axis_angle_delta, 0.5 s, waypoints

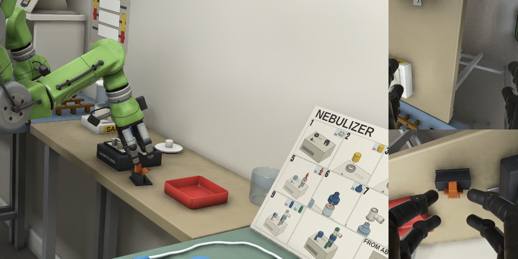R 419 -187 75, 34 -14 -93, 39 92 1, 34, tips 18 -25 146, 18 25 146, -18 25 146, -18 -25 147. L 363 145 122, 42 -8 -91, -90 5 -42, 126, tips 18 74 147, 18 -74 147, -18 -74 147, -18 74 147. Base. Camera -558 -1338 579, 68 68 -28, 72 -69 9

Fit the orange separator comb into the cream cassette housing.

right position: 0.7 -0.1 -1.2; rotation: -0.31 0.18 0.93 1.4; gripper: 2.5; thumb: 0.0 0.4 0.0; index: 0.0 -0.4 0.0; middle: 0.0 -0.4 0.0; ring: 0.0 0.5 0.0
left position: 0.1 0.1 0.0; rotation: -0.80 0.60 -0.02 0.6; index: 0.0 0.0 0.0; middle: 0.0 0.0 0.0
base: -0.1 0.1 0.0
